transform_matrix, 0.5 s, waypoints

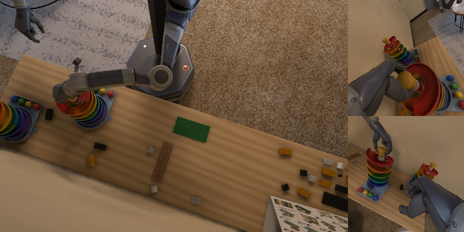R 430 -335 1090, 2 27 -96, 97 23 8, 23, tips 15 21 124, 15 73 125, 6 44 74, -10 40 66, -22 39 60. L 595 -73 1065, 0 -1 -100, -50 87 -1, 32, tips 16 -22 124, 24 -70 125, 6 -69 125, -10 -43 56, -22 -42 51. Base. Camera 674 507 2250, -19 -11 -98, -49 87 0
right matrix: -0.243 0.970 0.019 0.430 0.935 0.229 0.271 -0.335 0.259 0.084 -0.962 1.090; gripper: 0.023; thumb: 0.015 0.021 0.124; index: 0.015 0.073 0.125; middle: 0.006 0.044 0.074; ring: -0.010 0.040 0.066; little: -0.022 0.039 0.060
left matrix: -0.867 -0.498 0.003 0.595 -0.498 0.867 -0.006 -0.073 0.001 -0.007 -1.000 1.065; gripper: 0.032; thumb: 0.016 -0.022 0.124; index: 0.024 -0.070 0.125; middle: 0.006 -0.069 0.125; ring: -0.010 -0.043 0.056; little: -0.022 -0.042 0.051
base: 0.000 0.000 0.000

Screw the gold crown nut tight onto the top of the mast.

right gripper: 0.022; thumb: 0.015 0.020 0.124; little: -0.021 0.039 0.060
left matrix: -0.748 -0.664 -0.004 0.593 -0.664 0.748 0.006 -0.073 -0.001 0.007 -1.000 1.065; gripper: 0.039; thumb: 0.016 -0.019 0.124; index: 0.024 -0.074 0.126; middle: 0.006 -0.073 0.125; ring: -0.010 -0.044 0.056; little: -0.021 -0.041 0.051
